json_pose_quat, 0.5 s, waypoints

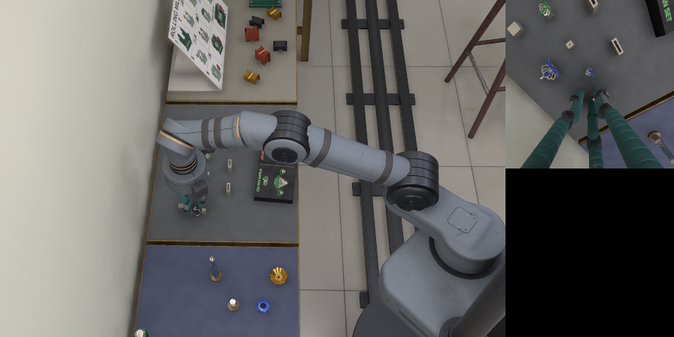R 607 331 13, 1 0 -100, -59 -80 0, 24. Base. Camera -76 698 1345, 42 -35 -84, -67 -74 -3
{"arm": {"position": [0.607, 0.331, 0.013], "rotation": [0.001, -0.950, 0.312, -0.004], "gripper": 0.024}, "base": [0.000, 0.000, 0.000]}

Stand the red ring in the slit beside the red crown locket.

{"arm": {"position": [0.607, 0.331, 0.011], "rotation": [0.001, -0.950, 0.312, -0.001], "gripper": 0.008}}
